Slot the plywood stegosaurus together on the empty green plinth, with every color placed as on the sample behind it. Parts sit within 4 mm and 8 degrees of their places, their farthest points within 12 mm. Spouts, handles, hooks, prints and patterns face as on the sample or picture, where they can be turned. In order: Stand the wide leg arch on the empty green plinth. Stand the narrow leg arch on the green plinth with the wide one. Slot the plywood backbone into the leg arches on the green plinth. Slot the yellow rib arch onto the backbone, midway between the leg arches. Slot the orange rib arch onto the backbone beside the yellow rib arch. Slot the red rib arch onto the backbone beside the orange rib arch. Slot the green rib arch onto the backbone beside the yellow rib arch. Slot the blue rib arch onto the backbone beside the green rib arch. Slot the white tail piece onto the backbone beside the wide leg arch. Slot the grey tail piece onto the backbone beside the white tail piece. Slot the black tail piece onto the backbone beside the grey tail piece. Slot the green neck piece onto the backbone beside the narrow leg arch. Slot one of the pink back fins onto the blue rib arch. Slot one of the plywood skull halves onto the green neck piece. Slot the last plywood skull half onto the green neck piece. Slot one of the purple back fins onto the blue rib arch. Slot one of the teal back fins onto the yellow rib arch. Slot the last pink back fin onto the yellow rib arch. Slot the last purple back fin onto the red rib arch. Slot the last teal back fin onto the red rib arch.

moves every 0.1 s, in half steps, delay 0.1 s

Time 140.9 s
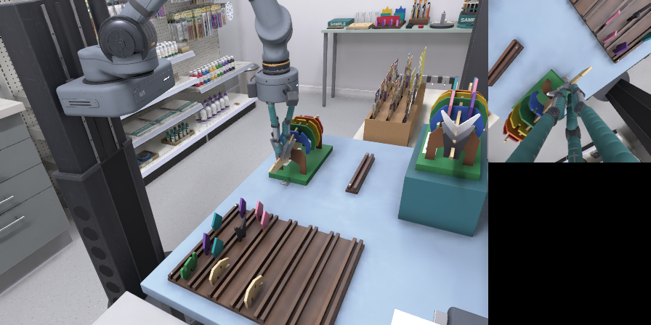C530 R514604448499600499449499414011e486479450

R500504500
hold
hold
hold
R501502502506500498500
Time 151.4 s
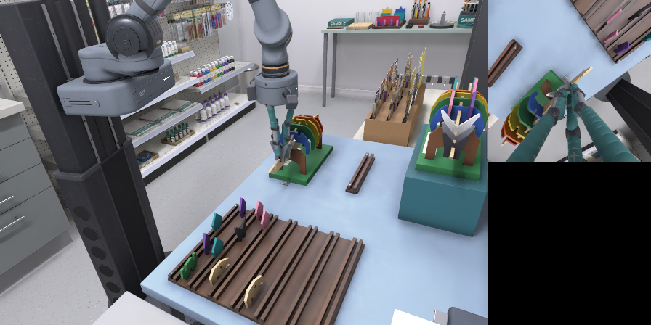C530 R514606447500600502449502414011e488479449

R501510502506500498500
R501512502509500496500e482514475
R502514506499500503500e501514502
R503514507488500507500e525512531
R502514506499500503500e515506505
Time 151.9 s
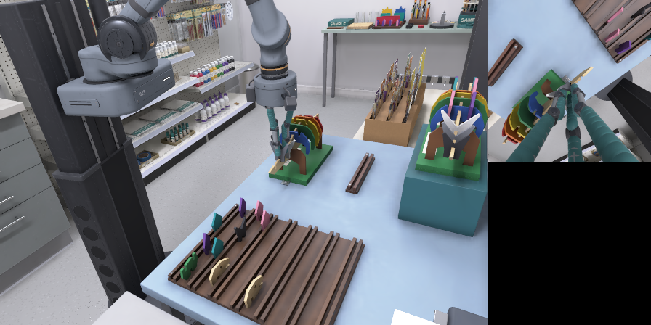C530 R514606447500600501448501414011e488480450

R501514502514500492500e488508468
R500512500511500494500e490508478
R503510503498500501500e509508507
R504508505493500505500
hold
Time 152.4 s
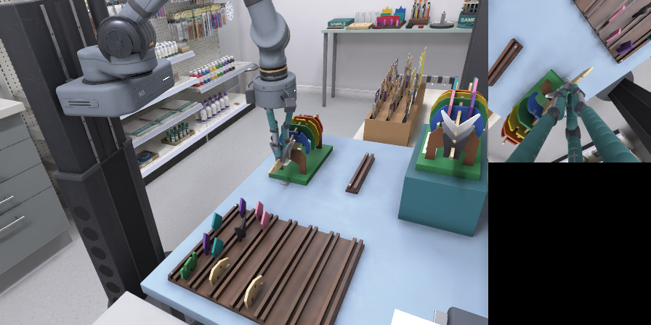C530 R514607447501600502448502414011e487480448

hold
hold
hold
R501510504506500498500
R501512502509500496500
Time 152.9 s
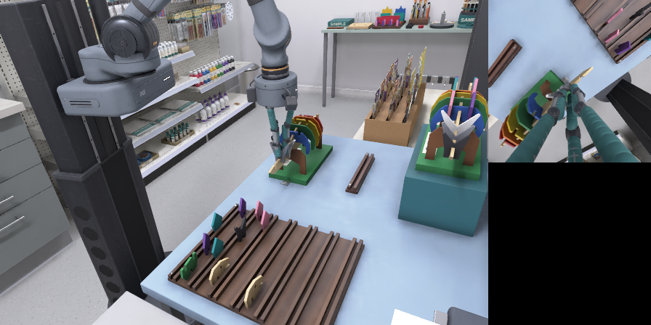C530 R514607448501600502448502414011e487480447

R502512506499500503500
R505514509486500509500
R505514507497500503500
R501512502514500492500
R499508498511498494500
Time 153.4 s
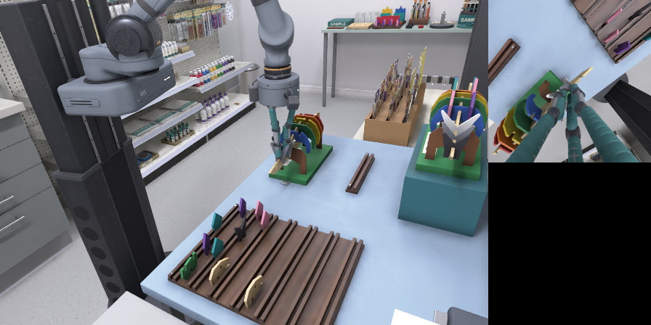C530 R514608448498600500448499414011e489481450

R503508503498498501500
hold
hold
R503506503500500500500
hold
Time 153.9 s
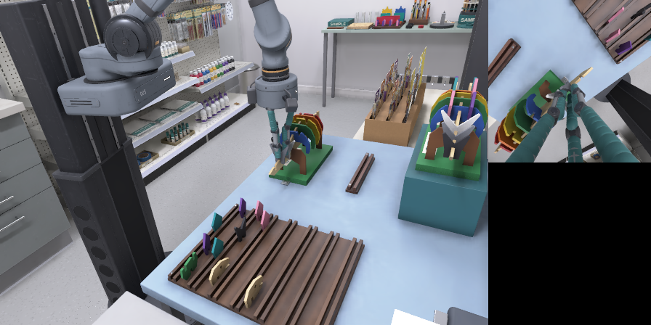C530 R514608448500600501449501414011e489481449

hold
hold
hold
R504508505507500497500
R504510505511500494500e487512477
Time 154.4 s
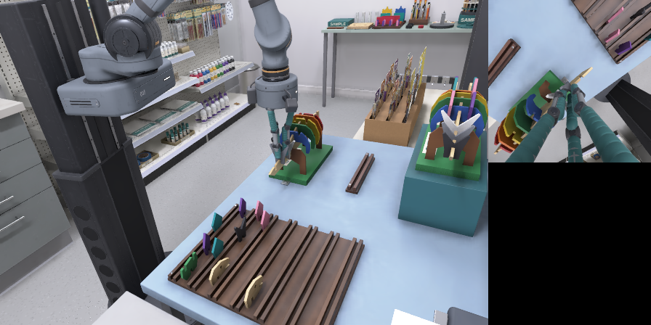C530 R514608448500600502449502414011e488481448

R505512509500500500500
R509512514490500508500
R509512514499500503500
R505514509514498491500e482512470
R504514505512498491500e484512476
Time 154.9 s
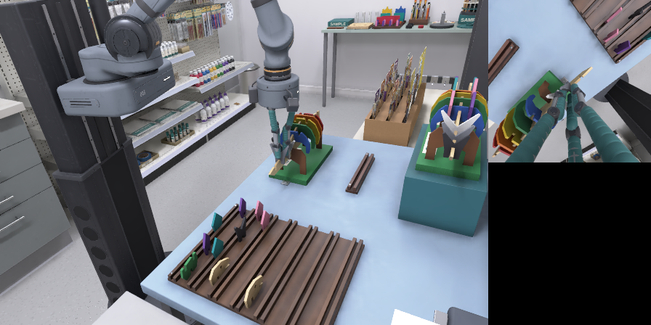C530 R514609448500600502448501415011e488482447

R507512506500500500500
R509508512495500504500
hold
hold
hold
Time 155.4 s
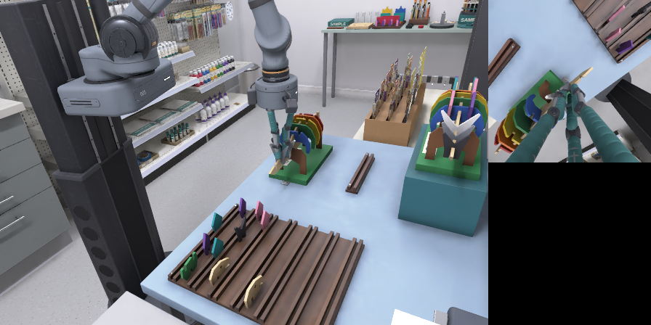C530 R514609448500600501448501414011e488482448

hold
hold
R505512509507498497500
R505516507511500494500
R508516510500500500500
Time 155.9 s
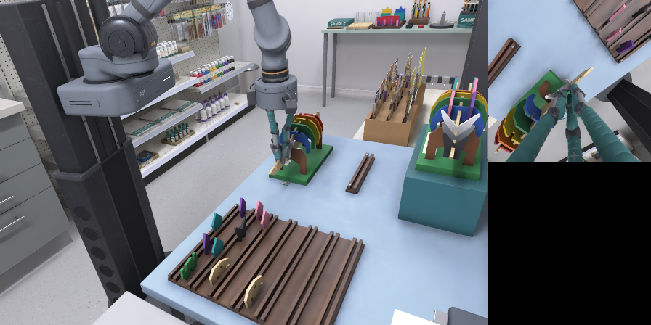C530 R514609448502600504448504414011e487482446

R509516514488498509500
R509516514499498503500
R508516510514500492500e480514469
R506514504511500494500e488514479
R507512506500500500500e511510507
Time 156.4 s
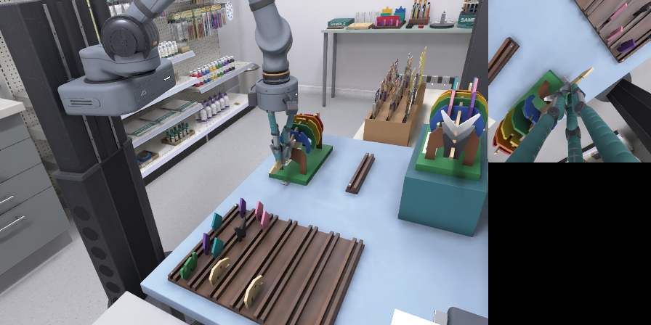C530 R514611448502600504448505415011e488484446

hold
R509508512498498501500
hold
hold
R503506503500500500500
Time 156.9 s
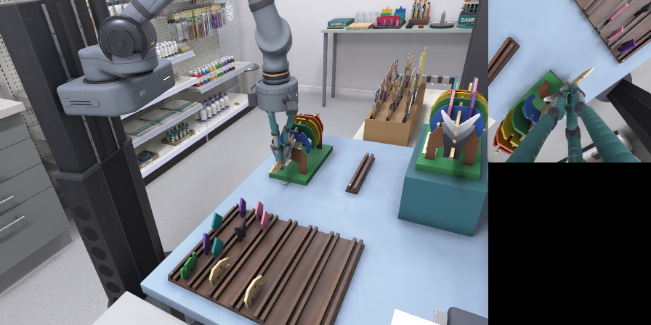C530 R514610448500600502449502414011e489483448

R501500502498500501510
R501500502500500500507
R500500500
hold
hold
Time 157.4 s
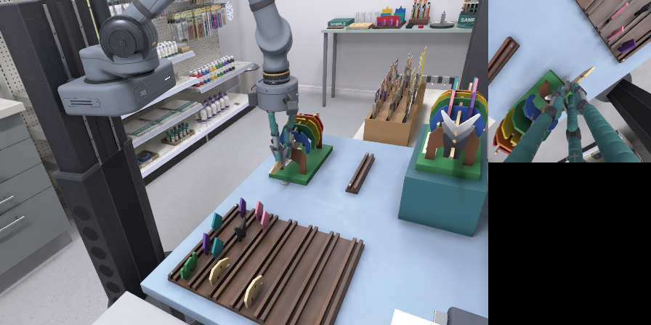C530 R514610448500600502449502414018e489483448

R502494499
R500488500
hold
hold
R500500500500500500482
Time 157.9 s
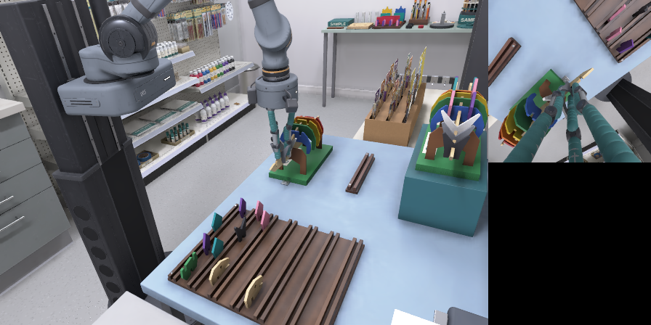C530 R514609448500600502449502414018e488482448

hold
hold
hold
hold
hold
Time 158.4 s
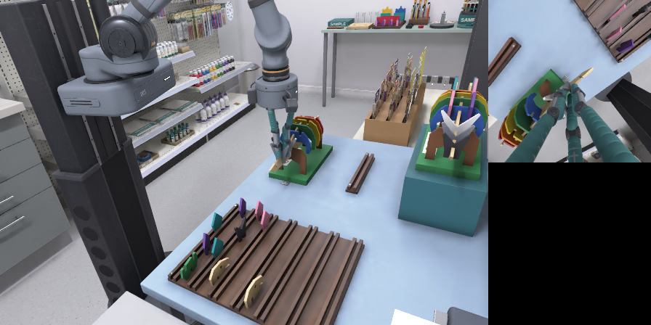C530 R514609448500600502448502414012e487482448

hold
hold
R500504500
R503506501
R503508503
R505510507
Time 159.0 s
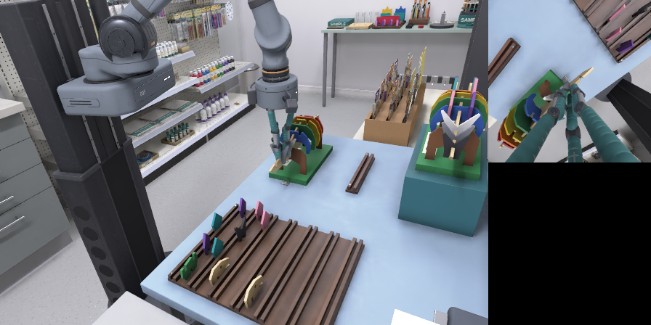C530 R514609448500600502448502414011e488482448

R505512509
R507514508
R508516510
R508516510
hold
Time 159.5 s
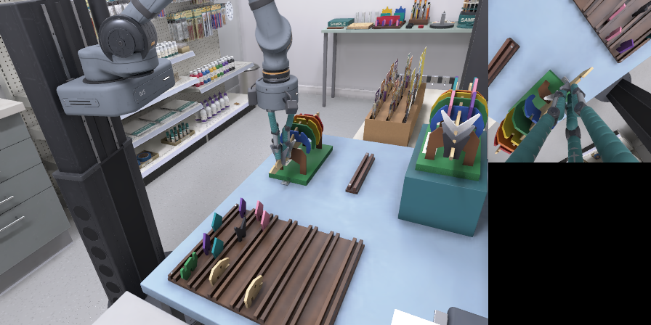C530 R514610448500600501448501415011e489483449

hold
R508516510509498496500
R508516510512500493500
R509516512500500500500
R510516515488498507500
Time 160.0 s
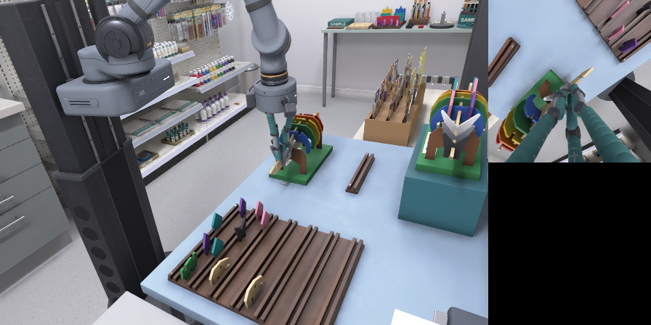C530 R514610448501600504448504415011e489483447

R509514514498498501500
R507514506514498492500e479514467
R506514504512498493500e482516475
R508512510500500500500
hold
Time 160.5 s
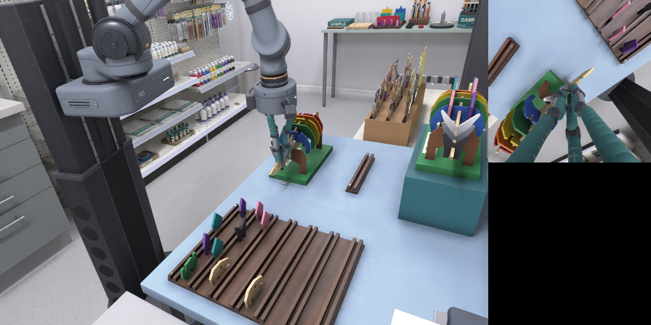C530 R514611448501600504448504415011e488484447

hold
R508512510502498499500
hold
hold
R508512510507500495500
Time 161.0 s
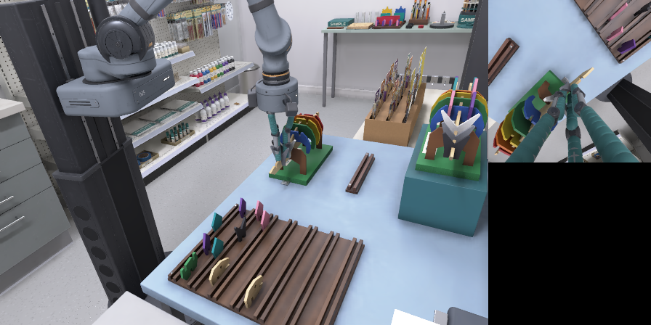C530 R514611448500600502448502415011e488484448

R505514509511500494500
R508514510500498500500
R509514514488498509500
R509514514498498501500
R507516508514500491500
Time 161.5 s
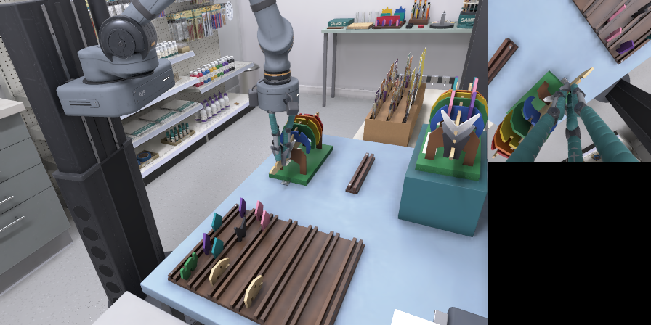C530 R514611448499600500448500414011e489483449

R505516507512500493500e490518478
R509514512499498503500
hold
hold
hold
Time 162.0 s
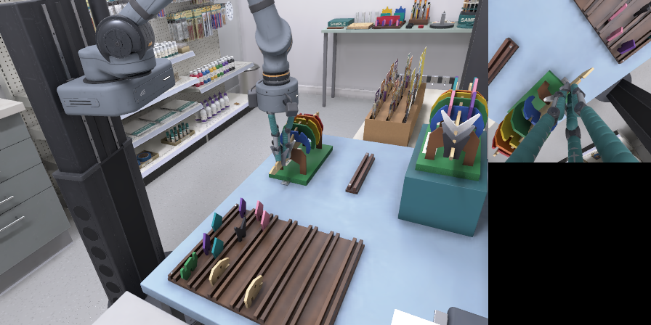C530 R514611448500600502448501414011e488484448

R508516510
hold
hold
R507508508500500500500
R505504507498500501500
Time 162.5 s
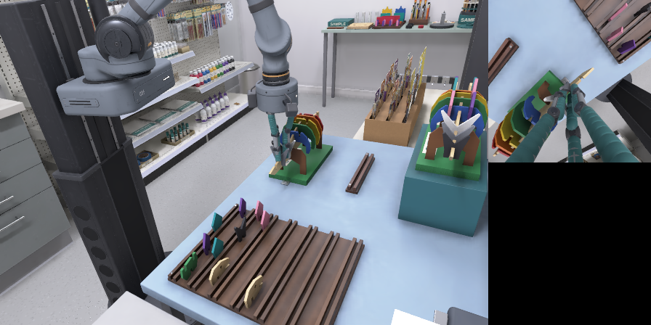C530 R514611448500600502448502414011e488484448

R505500507496500501500
R504496505495500504500
hold
R500500500
hold
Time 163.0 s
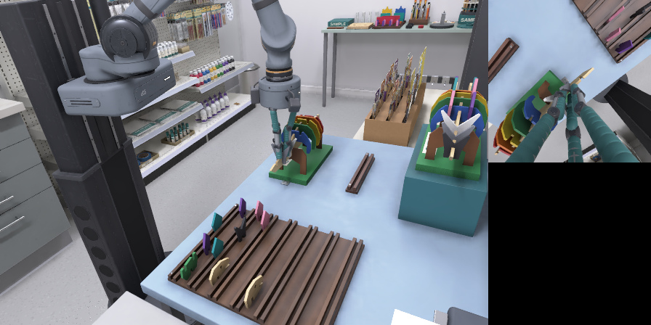C530 R514610449498600499448498414011e489483450

hold
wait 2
R500500500
R500500500500500500510
R500500500500500500507
hold
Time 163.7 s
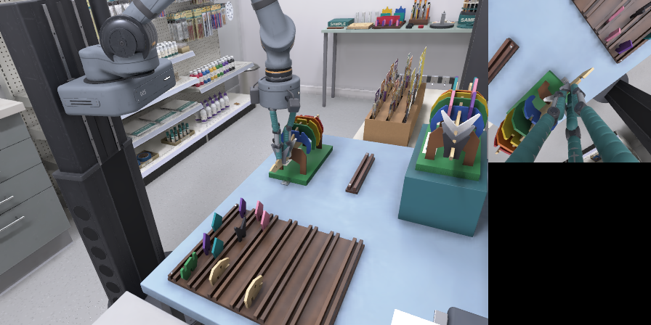C530 R514610449498600499448498414016e489483450

hold
R500500500
R500494500
R500488500
hold
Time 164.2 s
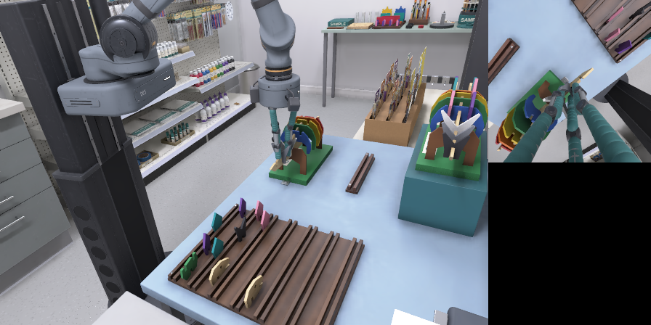C530 R514608449498600499448498414018e488482450

hold
hold
R500500500500500500482
hold
hold
hold
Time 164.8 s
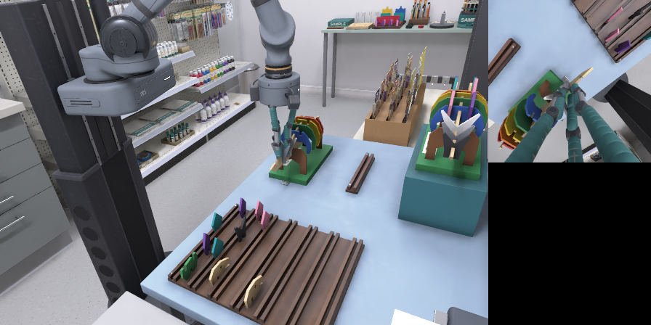C530 R514608449498600499448498414012e488482450

hold
hold
hold
hold
R499504498504500499500
R499508496507500495500
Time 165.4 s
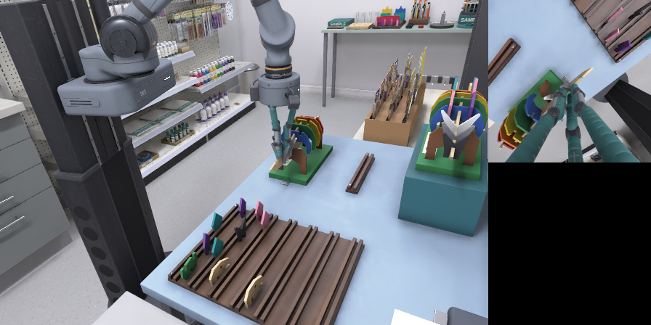C530 R514608449498600499448498414011e488482449

R498510494509500495500
R500510496509500495500
R503510492511500494500e475516467
R502508499511500494500e456526468
R503506507498500501500e482520503
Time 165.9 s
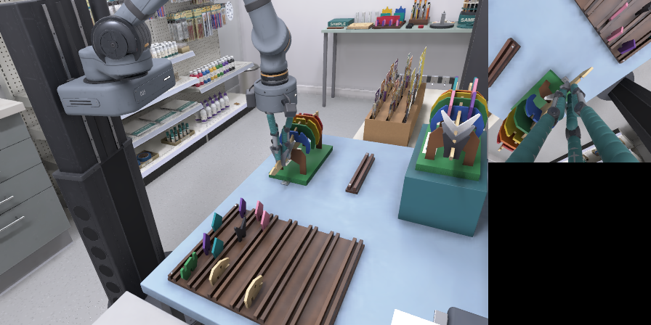C530 R514610447503600507448508415011e482485442

R504508511486500508500
R505508507496498501500
R503508503514498492500
R503510501511500494500
R506510504498500501500
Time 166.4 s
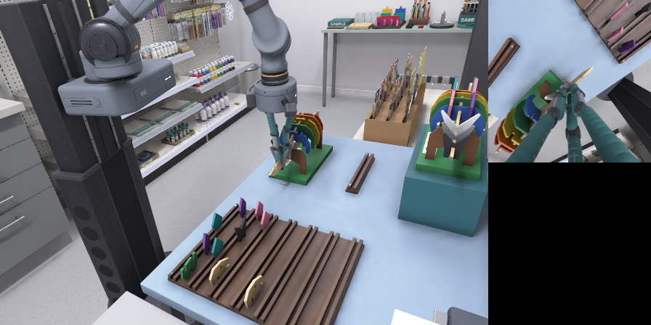C530 R513610447503600508448509415011e481486442

R507508506493500505500
hold
R504508505
hold
hold
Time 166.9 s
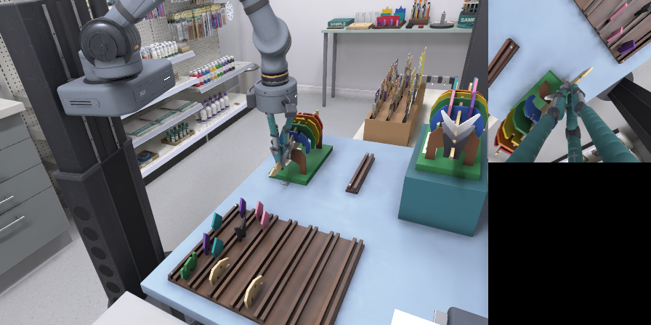C530 R513610447501600505448505415011e483486444

R505508507505500496500
R505510507509500495500
R505512509498498501500
R509512514486498509500
R509512512497500503500
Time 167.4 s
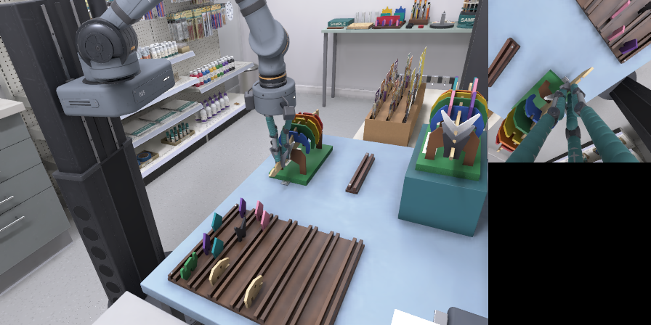C530 R513610447501600504448504414011e484486446

R505512509514500491500
R503512503510498492500
R507510506498498501500
R508508510493500505500
hold
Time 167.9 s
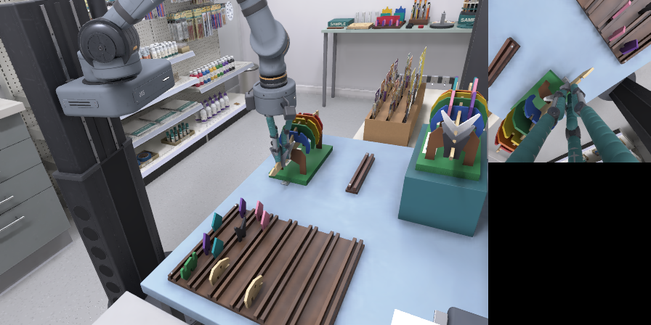C530 R514611447501600505448505414011e484485445

hold
hold
hold
hold
R505506509498500501500
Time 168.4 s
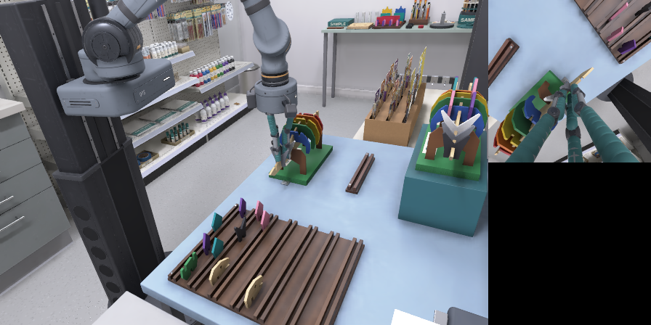C530 R514611447501600504448504415011e484486445

R505502509496500501500
R505498509495500504500
R505496507493500505500
hold
R500500500
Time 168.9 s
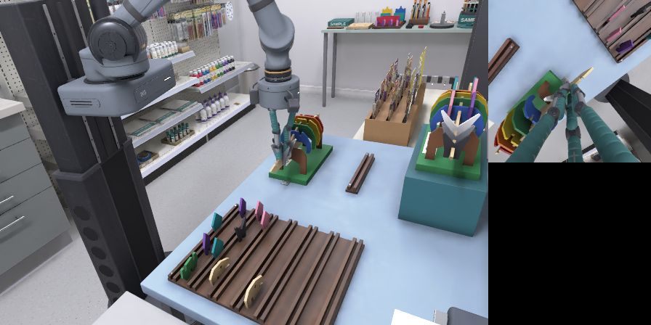C530 R515610449498600498448497415011e486485449

hold
hold
hold
hold
R500498500500500500510
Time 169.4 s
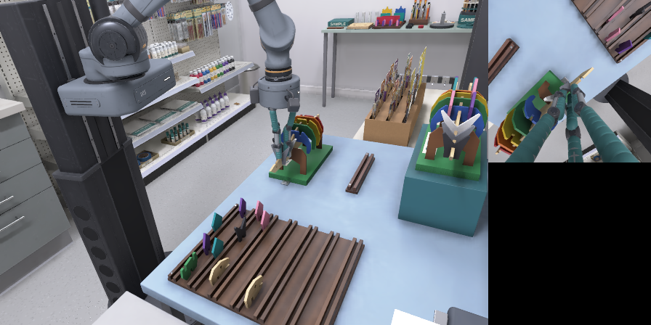C530 R514610449498600498448498415011e486485449

R500498500500500500507
hold
hold
R500498500
R500490500
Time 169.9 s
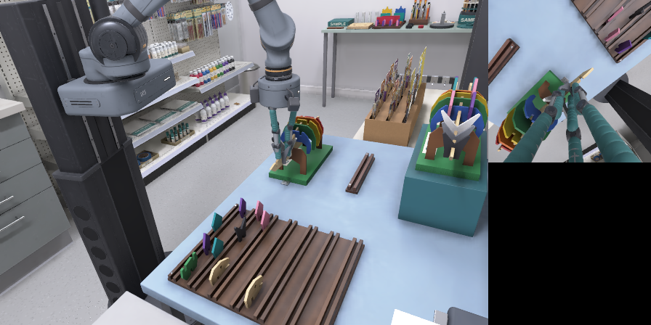C530 R514609449498600498448497415018e485485449

R500478500
R500460500
R499444498500502500500
R493440488500510500500
R487446477500520500510
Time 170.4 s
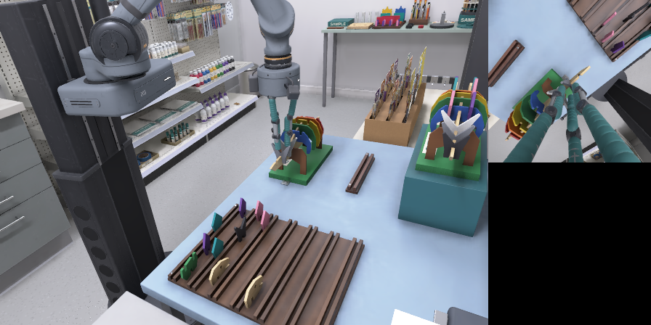C530 R514599448498600498447498415018e479477448

R483474466500528500500
R481502460500534500500
R480516458500536500500
R479518457500536500500
R477518457500536500500
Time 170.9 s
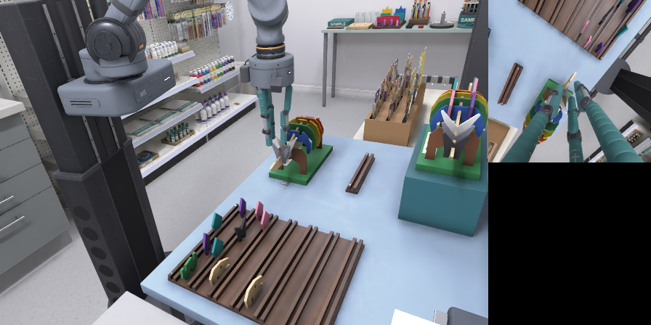C530 R509596438498600499424498435028e474475441

R478518459500536500500
R478518459500536500500
R478518459500536500500
R480516458499536498500
R480516458499536498500
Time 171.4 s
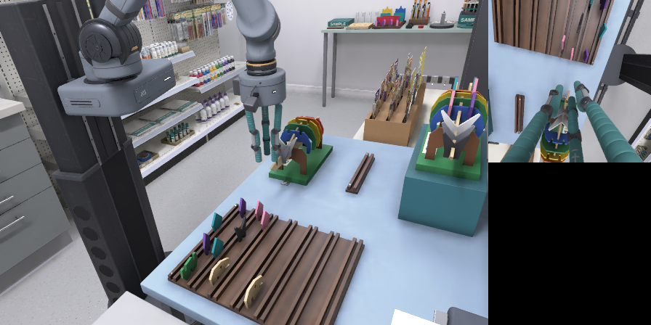C530 R503601427498600500406498465028e473477433

R478518459500536500500
R477518457500536500500
R479516457500534500500
R478516459500534500500
R478518459500536500500
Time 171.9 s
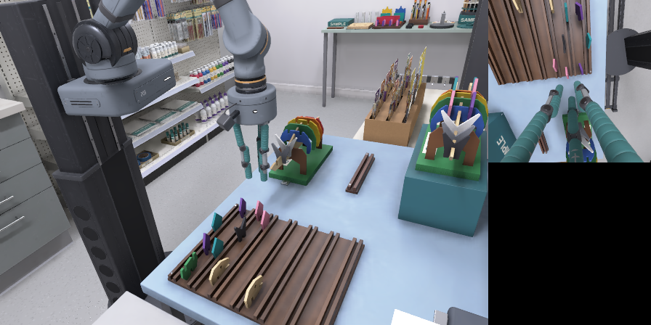C530 R497605415499600500400499499028e471480424

R480518458500536500500
R480516458500536500500
R478516459498536501500
R477518457498536501500
R480518458499534498500
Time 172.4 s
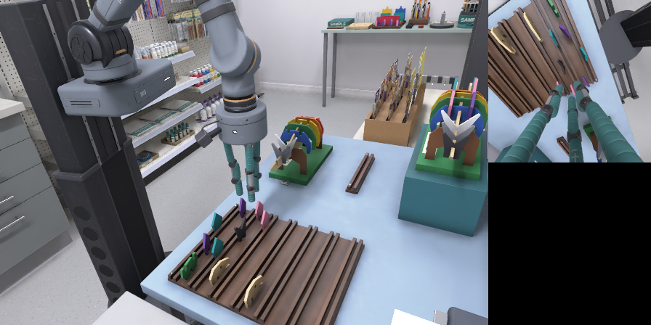C530 R491610404498600500406498533028e469484415

R483516466499530498500
R486512473500524500500
R491510482500516500500
R494508489500508500500
R498504494500504500500
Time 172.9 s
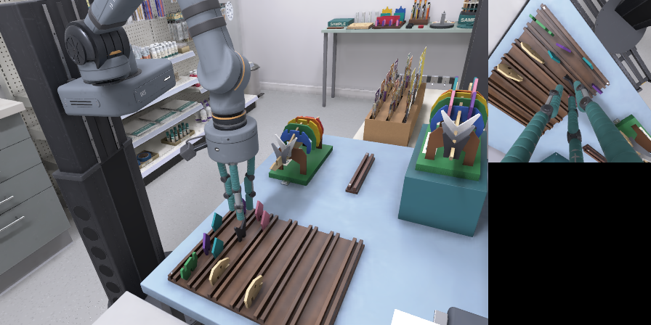C530 R487614397499600501416499554028e467487409

hold
R500500500
hold
R500502500
R500508500498502501500
R500516500498506501500
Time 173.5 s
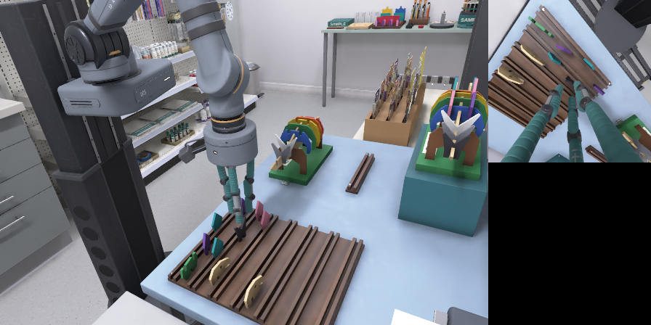C530 R487615396499600501417499555028e467487409

R500520500500506500500
R500520500500506500500
R500522500
R502526499
R502528499
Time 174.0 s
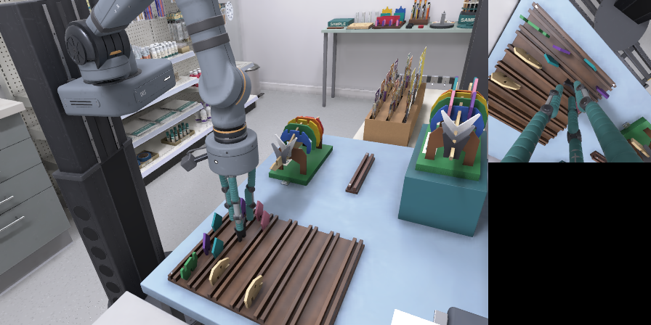C530 R487621396499600500419499559028e470492408

R500526500
R498518501
R500510500
R500506500
hold
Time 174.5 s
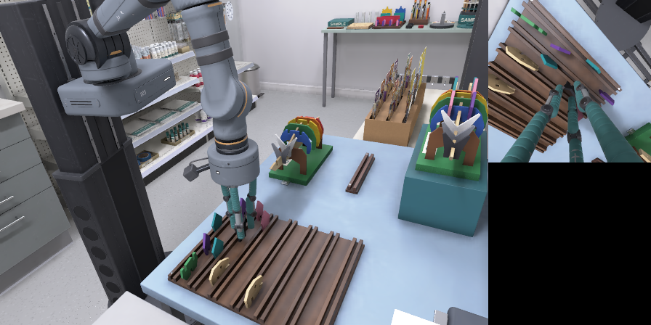C530 R487626396499600500419499559028e472496406

hold
R500500500500502500472
hold
hold
hold
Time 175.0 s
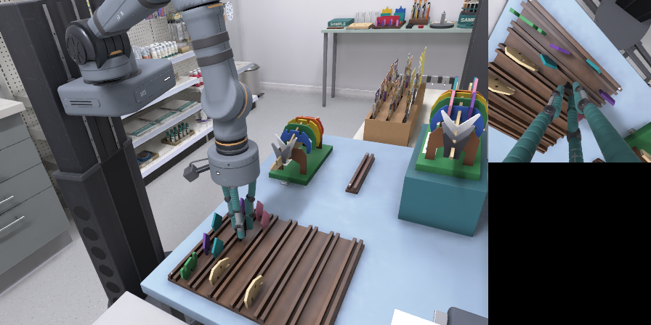C530 R487626396499600500420499560014e472496406

hold
hold
hold
hold
R500490500
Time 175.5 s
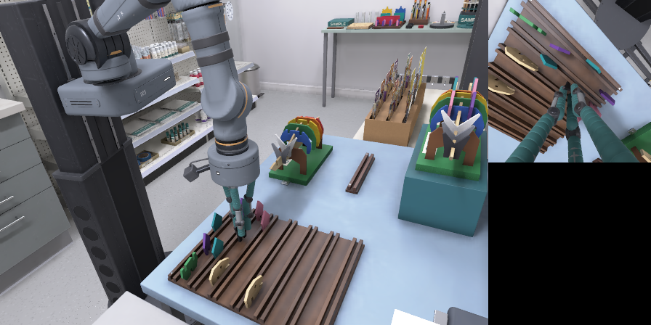C530 R487626396499600500420499559011e472496406

R500478500
R498464501
R501454504500496500500
R506454517500484500500
R515460528500470500500
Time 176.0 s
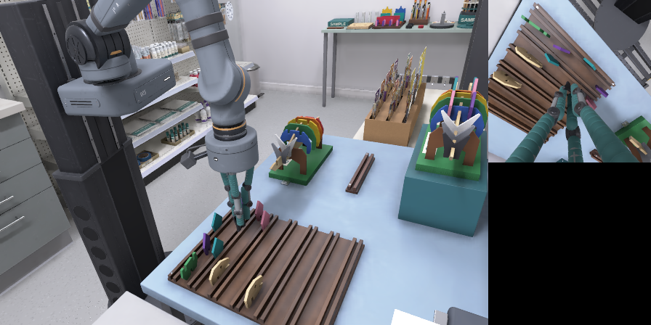C530 R487616397499600500417500555011e469488410

R517468534501466502500
R517474532501468502500
R516478530500468500500
R516478530500468500500
R516476530500468500500
